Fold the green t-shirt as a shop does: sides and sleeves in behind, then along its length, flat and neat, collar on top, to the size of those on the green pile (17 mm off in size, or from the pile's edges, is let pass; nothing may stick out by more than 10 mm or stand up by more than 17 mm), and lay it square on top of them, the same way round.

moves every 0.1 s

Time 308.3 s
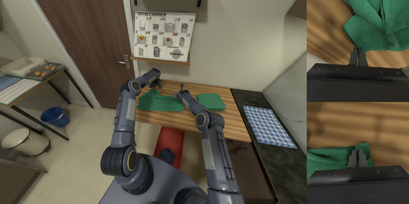C549 R558675417501577564600500498011e564601306 L502669440494595531413510452002e471594354 E529549

R503500498
R503500498500500500511
R504500498
R504499498500500500507
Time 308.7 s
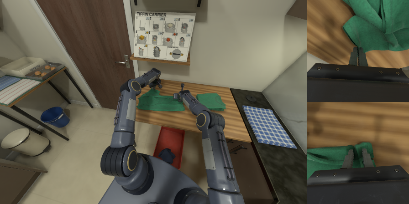C549 R559676417501577564600500498024e565601306 L502669440494595531413510452002e471594354 E529549

R504499498
R505498498501500500508
R505498498
R505499498500500500507
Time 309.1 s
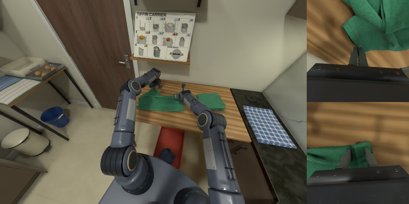C549 R561676417501577564600500498039e566601306 L502669440494595531413510452002e471594354 E529549

R505499499
R505499499
R505499498
R504499498
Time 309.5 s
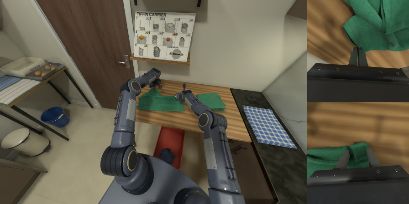C549 R563676417501577564600500498046e568601306 L502669440494595531413510452002e471594354 E529549

R504499498
R505498498
R505495497
R504492496
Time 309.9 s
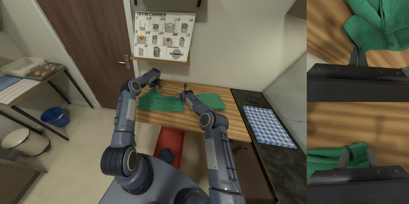C549 R565675417501577564600500498046e569601306 L502669440494595531413510452002e471594354 E529549

R504491496
R503491496500500500496
R503488495
R502485494500500500492
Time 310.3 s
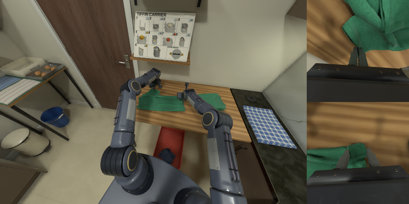C549 R566671415501577564600500498045e570596305 L502669440494595531413510452002e471594354 E529549

R502485493
R502485494500500500496
R502484494
R501485494
